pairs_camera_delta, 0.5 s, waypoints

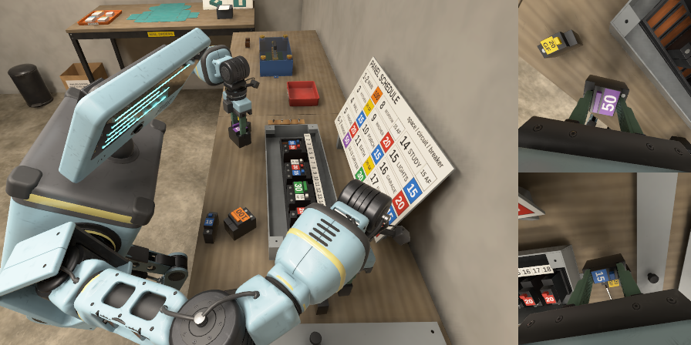R 183 207 652, 3 73 68, 10 68 -73, 43. L -70 -159 1050, 2 73 68, 54 57 -62, 43. Base. Camera 1565, -2 -73 -68

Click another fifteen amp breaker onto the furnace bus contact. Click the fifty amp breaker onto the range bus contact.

R: position x=-34 y=-97 z=+32 rotation rx=-1.1 ry=-35.6 rz=-33.2 grip=-11 | L: position x=+87 y=+2 z=-69 rotation rx=+1.4 ry=+41.7 rz=+39.1 grip=-11 | base forward=+0 left=+0 turn_left=+0.0
